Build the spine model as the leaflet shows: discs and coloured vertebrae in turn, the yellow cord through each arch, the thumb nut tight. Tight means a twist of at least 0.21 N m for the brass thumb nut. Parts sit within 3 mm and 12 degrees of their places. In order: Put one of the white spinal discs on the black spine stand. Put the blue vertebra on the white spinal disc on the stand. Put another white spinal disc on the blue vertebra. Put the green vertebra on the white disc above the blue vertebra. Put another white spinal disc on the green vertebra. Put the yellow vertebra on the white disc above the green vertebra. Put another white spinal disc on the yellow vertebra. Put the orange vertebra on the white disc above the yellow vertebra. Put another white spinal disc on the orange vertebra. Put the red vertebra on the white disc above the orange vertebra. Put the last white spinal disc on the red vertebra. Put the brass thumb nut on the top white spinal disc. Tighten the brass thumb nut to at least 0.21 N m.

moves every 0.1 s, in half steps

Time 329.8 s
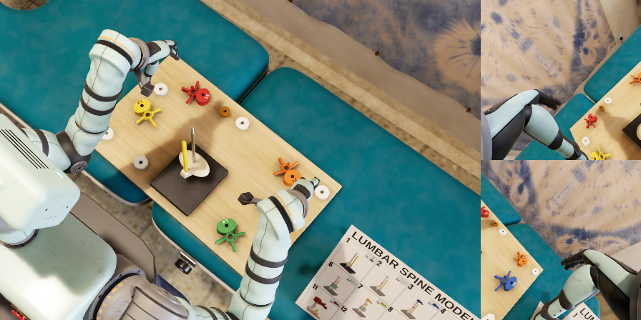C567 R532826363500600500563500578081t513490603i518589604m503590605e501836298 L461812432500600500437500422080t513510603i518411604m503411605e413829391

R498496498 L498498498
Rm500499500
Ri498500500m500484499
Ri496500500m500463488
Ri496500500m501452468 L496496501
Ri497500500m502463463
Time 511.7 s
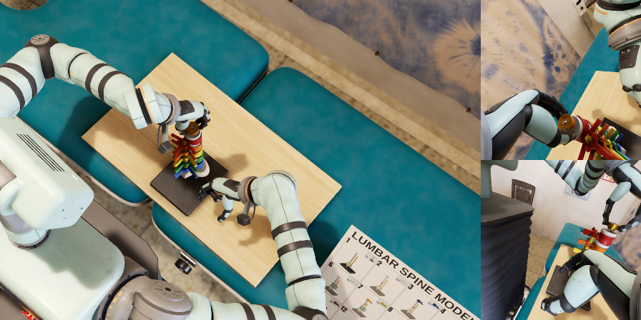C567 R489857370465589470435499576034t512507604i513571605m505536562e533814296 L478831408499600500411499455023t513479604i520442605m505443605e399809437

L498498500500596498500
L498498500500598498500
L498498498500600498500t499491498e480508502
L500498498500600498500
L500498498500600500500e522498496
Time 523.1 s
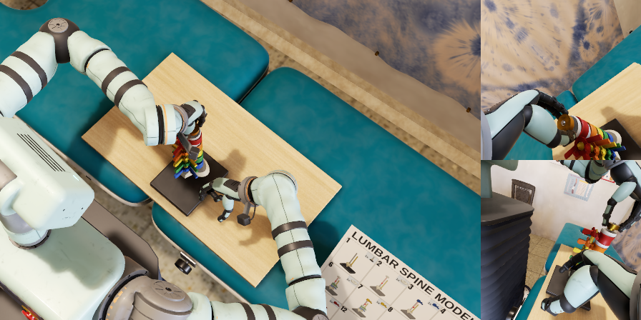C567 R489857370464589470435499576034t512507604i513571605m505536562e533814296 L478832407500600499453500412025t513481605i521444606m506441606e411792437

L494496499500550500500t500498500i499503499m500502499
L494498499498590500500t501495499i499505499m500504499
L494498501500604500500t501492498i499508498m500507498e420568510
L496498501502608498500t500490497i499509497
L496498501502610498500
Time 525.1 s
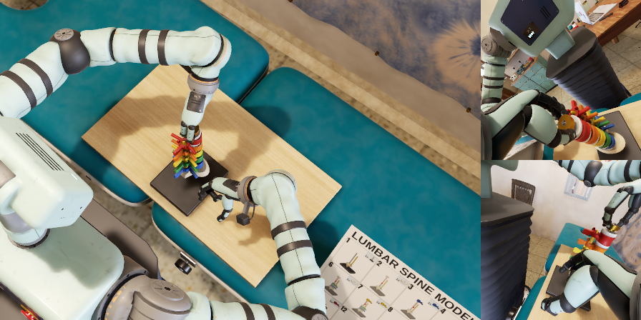C567 R489857370465589470435499576034t512507604i513571605m505536562e533814296 L478832407500600499525501597023t514479604i521444606m506443605e415797433

L498498498500488500500t501500500i500499500m500499500
L498498498500450500500t501501500i500499500m500499500
L498498500500412500500t500502500i500498500m500498500
L496498501500394500500t500502500i500497500m500497500e425542521
L496496501500390500500t500503500i500496500m500496500
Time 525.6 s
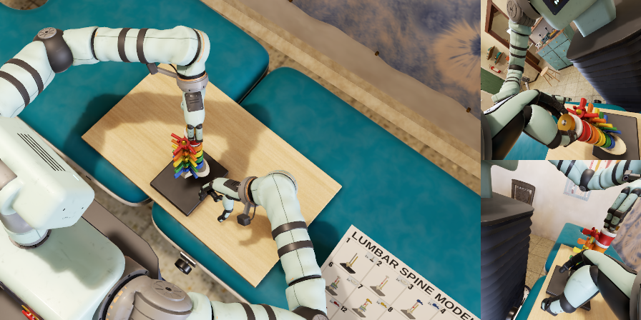C567 R489857370464589470435499576034t512507604i513571605m505536562e533814296 L478832407499600501468499595028t514482605i521442606m506440605e403804438

L496496499500390498500i500495500
L498498498500392498500t499501500e442516514
L498498498500392498500i499498500
L498498498500392498500e481500506
L498496498500392498500i499500499
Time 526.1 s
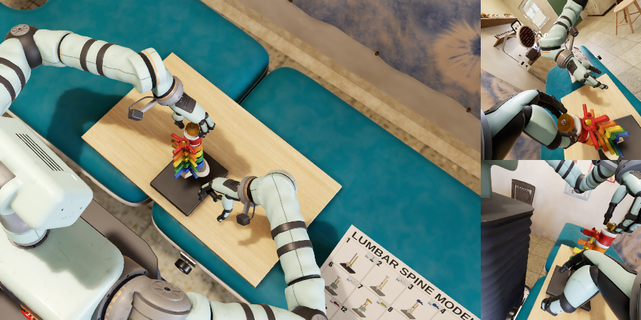C567 R489857370465589470435499576034t512507604i513571605m505536562e533815296 L478832408499600500402499521034t513484605i520437606m506438605e390806441

L498496498500392498500
L500496498500392498500
L500498498500390500500t500497500i500503500m499503500
L498498498502390502500t500494500i500504500m499505500
L500496498502400502500i500504500m500505500
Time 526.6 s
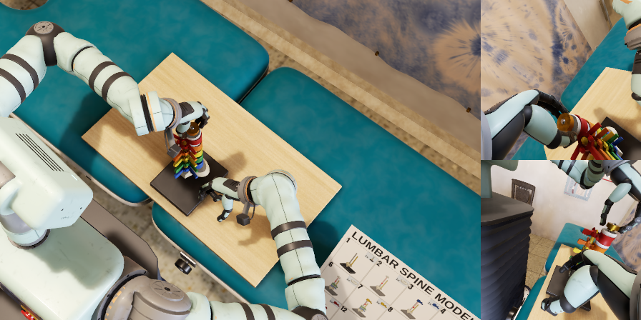C567 R489857370465589470435499576034t512507604i513571605m505536562e533815296 L478832407500600498433499426029t513482605i520439605m505440605e405798439

L500494500504444501500t499495500i500504500m500505500e550458486
L498494500504496501500t499498500i500504500m500500499
L496496499500548500500t500500499i500504500
L494498499500588500500t501498499i501500500m500502499
L494498501502606500500t501494499i500501500m500506499
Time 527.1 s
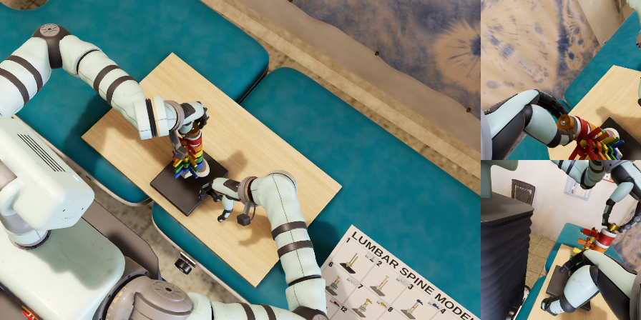C567 R489857370465589470435499576034t512507604i513571605m505536562e533815296 L478832407499600499425499433026t513480604i520442606m505441605e403801439

L496498501502610498500t500490498i499504499m500507499
L498498498500610498500t500488497i499507498
L498498498500608500500m500506498e462514504
L498496500500608498500
L498496500498608498500
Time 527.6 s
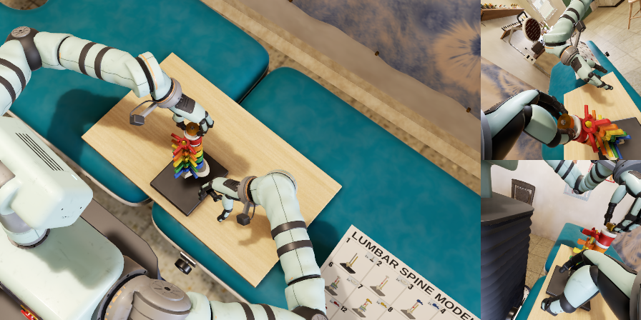C567 R489857370465589470435499576034t512507604i513571605m505536562e533814296 L478832407499600500405499531023t513478604i521443605m505442605e390807441

L498496498500608498500e535498493
L500496498500608500500
L500496498500608500500
L498496498500608500500
L497496496500608500500
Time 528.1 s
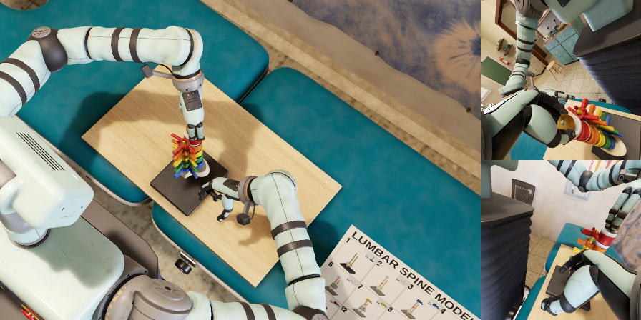C567 R489857370465589470435499576034t512507604i513571605m505536562e533815296 L478832408500600499477501597023t513478604i521443605m505443605e405802438

L497496496502600500500
L498496498502562500500
L498494498502522502500
Lt498488498
hold
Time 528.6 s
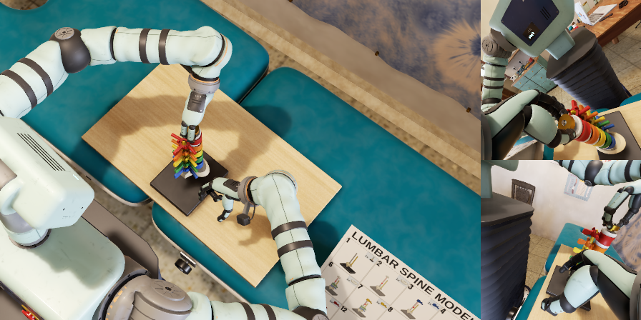C567 R489857370465589470435499576034t512507604i513571605m505536562e533815296 L478832408500600499525501597023t514479604i521444605m505443605e415796434

L498496498t498491498i499503499m500503499
L498496498502496500500t500497499i500501500m500501500
L498498498502486500500t501501500i500499500m500499500
L498498498500450500500t501501500i500499500m500499500e465530511
L496498499500412500500t501502500i500498500m500498500
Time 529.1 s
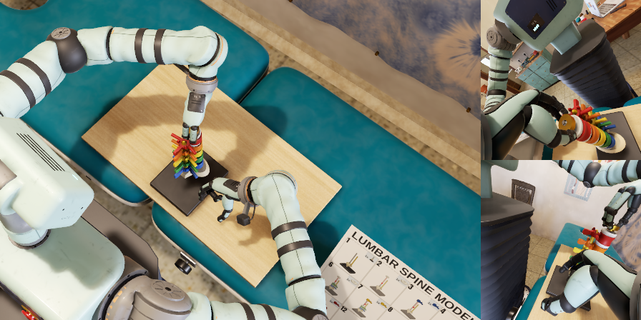C567 R489857370464589470435499576034t512507604i513571605m505536562e533814296 L478832407500600500507500600026t513481605i521442605m505442605e412799435

L494498501500396500500t501502500i500497500m500497500
L496498501500392498500i500497500m500497500
L496498501500390498500t500501500m500497500e430524516
L496498499500390498500t499501500i500498500
L498498498500392498500e459504510
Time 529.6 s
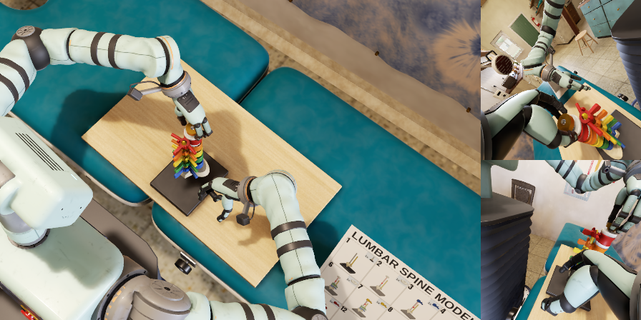C567 R489857370465589470435499576034t512507604i513571605m505536562e533814296 L478832408499600500418499558032t514483605i521439605m505438605e392806441

L500498498500392498500i499499500
L500496498500392498500e506494501
L498496498500392500500
L498496498500390500500
L498496498502390500500t499496500i500502500m500503500
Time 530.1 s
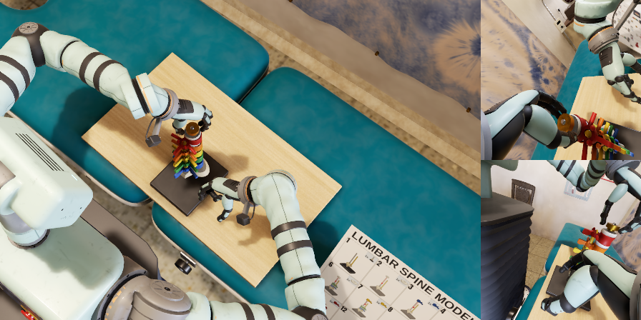C567 R489857370465589470435499576034t512507604i513571605m505536562e533815296 L478832407499600499408499460033t513483605i520438605m505438605e396802441

L500498498502390500500t499494500i500504500m500505500
L500496498502398500500m500505500
L498494500504442501500t500494500i500504500m500505500
L498494500504496501500t501498499i501500500m500502499e507502495
L496496499500550500500t501493498i500501499m500503498e458558506
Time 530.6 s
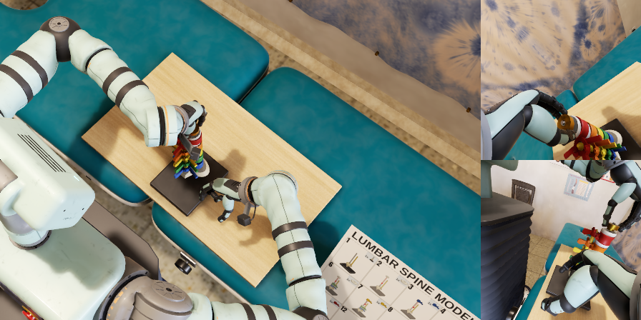C567 R489857370464589470435499576034t512507604i513571605m505536562e533814296 L478832407500600500450500413025t512480605i520442605m505442606e411793437

L494498501500588500500t502491497i500502499m500504498
L494498501502604500500t500493499m500504499
L496496501502608498500t499493499m500504499
L498498500500610498500t498492499i499504500m500505499e438526508
L500498500500610498500t498491497m500505498
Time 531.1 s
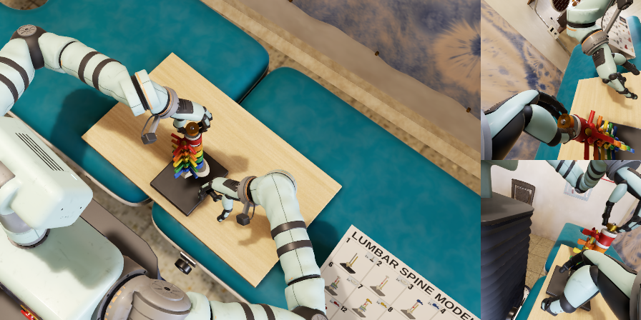C567 R489857370465589470435499576034t512507604i513571605m505536562e533814296 L478832407499600500401499490024t514478605i520441605m505442605e392806441

L500496500500608498500t499490497m500506498e486508501
L498498500498606498500
L500498500498608500500
L500496498500608500500t499490498e555490487
L500496498500608500500
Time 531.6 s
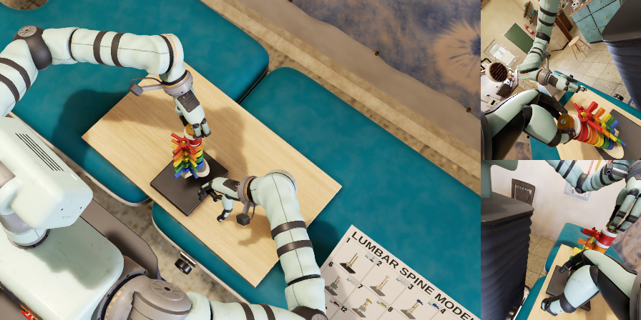C567 R489857370465589470435499576034t512507604i513571605m505536562e533814296 L478832408500600500440500580023t514478604i520442605m505442605e396805440

L500496498498608500500
L499496496500608502500
L499496496500602502500t497490498i500504499
L499496496500564500500
hold
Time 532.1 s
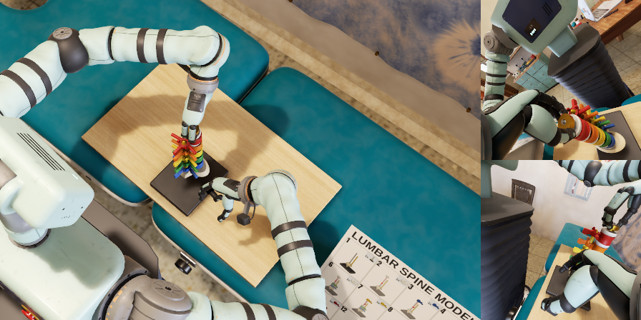C567 R489857370465589470435499576034t512507604i513571605m505536562e533814296 L478832408501600499523501597023t514478605i520442605m505443605e414797434

L495494497502504502500
Lt498489497i499503499m501504499
hold
L499496496500500500500t499492498m500503499
L497496496500496500500t500497500i500501500m500501500
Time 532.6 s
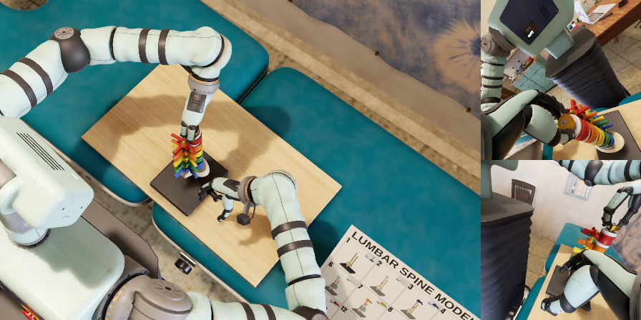C567 R489857370465589470435499576034t512507604i513571605m505536562e533814296 L478832408500600500525500597023t513478605i520442605m505442605e415796434

L497496496500486500500t500501500i501500500m499500500
L497498496500450500500t500501500i500499500m500499500
L498498498500412500500t500501500i500498500m500498500e437542523
L496498501500396500500t500501500i500497500m500497500
L496498501500392498500t500503500i500496500m500496500
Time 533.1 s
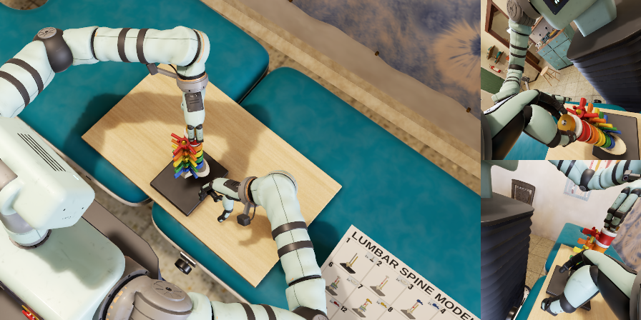C567 R489857370464589470435499576034t512507604i513571605m505536562e533815296 L478832407499600501468499595028t512482605i520441605m505440606e403803438

L496496501500390498500i500498500
L496496499498390498500t500503499e441512512
L498498498498392498500t501501499
L498498498500392498500e483498506
L498498498500392500500i500499500
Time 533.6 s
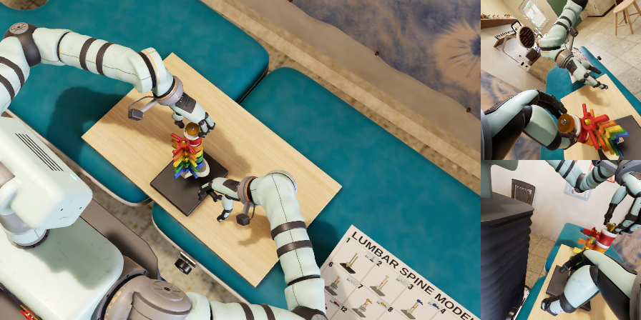C567 R489857370465589470435499576034t512507604i513571605m505536562e533815296 L478832408499600500402499521034t512484604i520438605m505437606e390805442

L500496498500390498500
L500496498502390498500e555484489
L498496498502390500500t500498500i500502500m500503499
L498496498500390500500t500496500i500504500m500505499
L500496498502400500500m500505500
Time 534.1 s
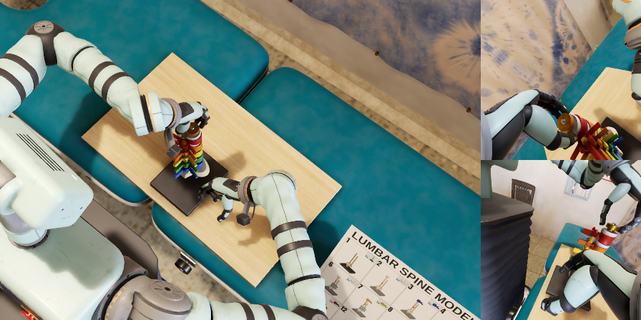C567 R489857370465589470435499576034t512507604i513571605m505536562e533815296 L478832407500600498433499426031t513483604i520439605m505440605e405798439

L500494500504442501500t500496500i500504500m500504500
L498494500502494502500t500496500i499499500m500499500
L496498499500550502500
L494498499500590500500t500499500i499500500m500502499
L494498501502604498500t500495499i500504500m500505499
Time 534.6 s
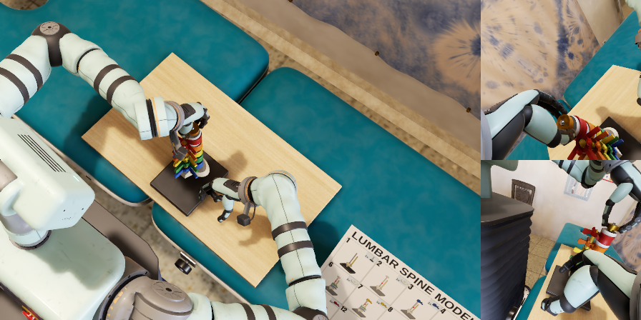C567 R489857370465589470435499576034t512507604i513571605m505536562e533815296 L478832407499600499425499434026t513479604i520440605m505440605e403800439

L496498503502608498500t500491498i500506499m500508498
L498498500500610498500
L498498500500610498500t500491498i499506499e460516504
L498496500500608498500
L498496500500608498500
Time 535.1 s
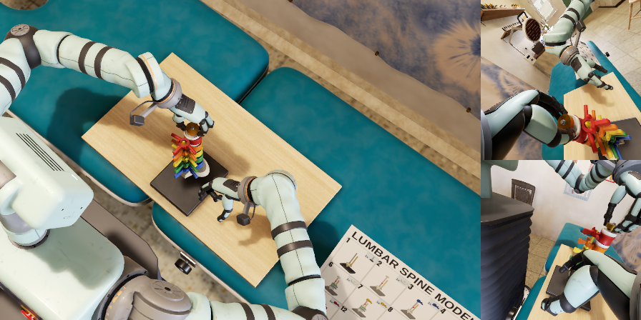C567 R489857370465589470435499576034t512507604i513571605m505536562e533815296 L478832407499600500405499530023t514478604i520443605m505442605e390806441

L498496500500608498500e533500491
L498496500498608500500
L500496498498608500500
L500496498500608500500
L498496498500608500500
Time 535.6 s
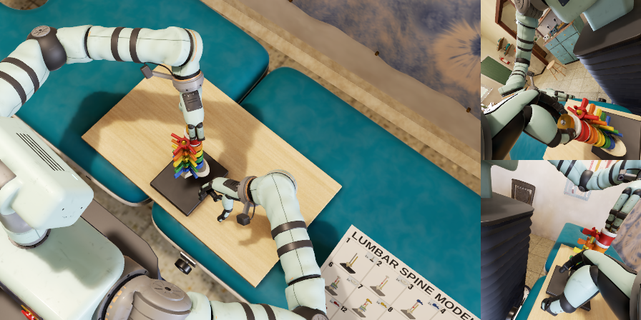C567 R489857370465589470435499576034t512507604i513571605m505536562e533815296 L478832408500600500476500597023t514479604i519443605m505443605e404802438

L498496498500602500500
L500496498500564500500
Lt498490498
hold
hold
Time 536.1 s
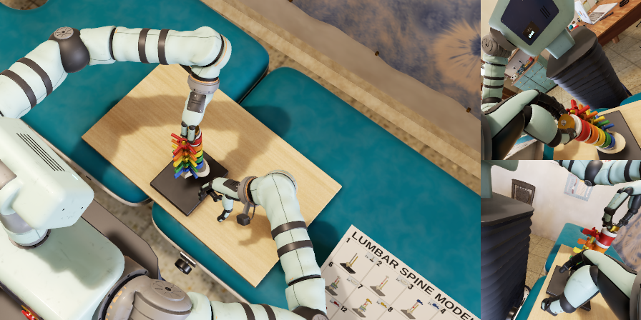C567 R489857370465589470435499576034t512507604i513571605m505536562e533815296 L478832408500600499524501597023t514479605i520443605m505443605e415796434

L498496498502498500500t498492498i500503499m500503499
L498498498502488500500t500497500i500501500m500501500
L497498496500450502500t501501500i500499500m500499500e465526511
L498498498500412500500t501501500i500498500m500499500
L496498501500396498500t501501500i500498500m500498500
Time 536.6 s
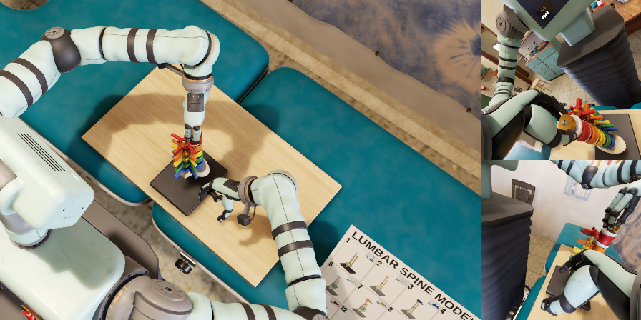C567 R489857370464589470435499576034t512507604i513571605m505536562e533814296 L478832407500600501488499599027t514481605i520442605m505442605e407801437

L494496501500392498500t501502500i500497500m500497500
L496496499498390498500t501503500i500497500m500497500e430520518
L498498498498390498500
L498498498500392498500t499501500e461502510
L498498498500392498500i500499500m500499500
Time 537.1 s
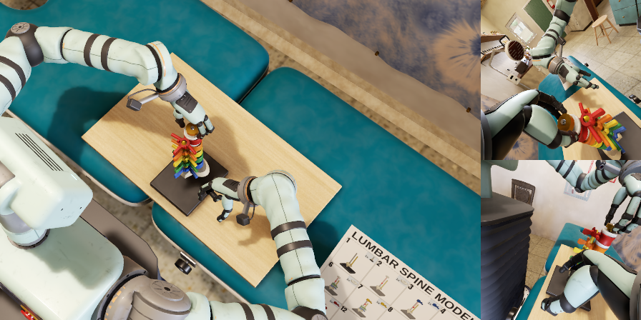C567 R489857370465589470435499576034t512507604i513571605m505536562e533814296 L478832407499600500408499540032t515484605i520438605m505439605e390804442

L500496498500392498500t498500500
L500496498500392500500e534490495
L498498498500390500500
L498496498502390500500t500496500i500503500m500503500
L500496498502390500500t500494500i500505500m500505500
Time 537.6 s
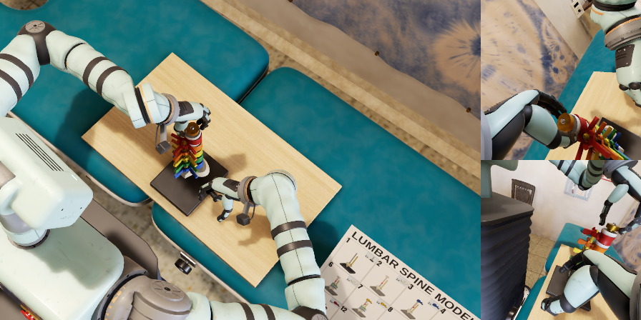C567 R489857370465589470435499576034t512507604i513571605m505536562e533814296 L478832407500600498419499441032t513483605i520438605m505438605e400800440

L500496500502400502500t500494500i500505500
L498494500504444501500t500494500i500505500m501500500
L498494500504494501500t500499500i500501500m500501500
L496496499500548500500t501494498i500502499m500502499
L494498501500590500500t501490497i499503499m500505498
